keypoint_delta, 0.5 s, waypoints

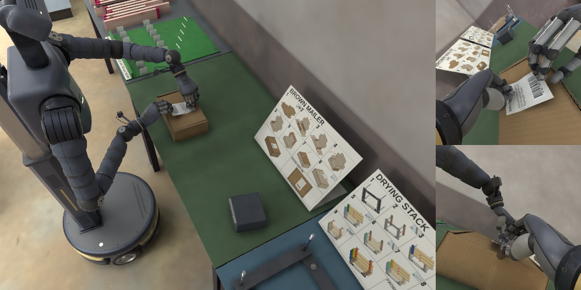R -234 1025 1012, 66 45 60, 43 -88 18, 20, tips 15 29 124, 21 64 125, 4 64 125, -12 65 121, -28 66 109. L -140 1043 1052, 9 99 -13, -55 16 82, 0, tips 14 -47 121, 23 -52 126, 3 -49 124, -12 -51 122, -27 -53 109. Base. Camera 1933, 0 79 61, 100 0 0

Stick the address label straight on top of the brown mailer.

R502501501498504499502496501i500499500m500501500r500500500 L500510501498500501498501501t500502500i500499500m500499502r500500500l500500500
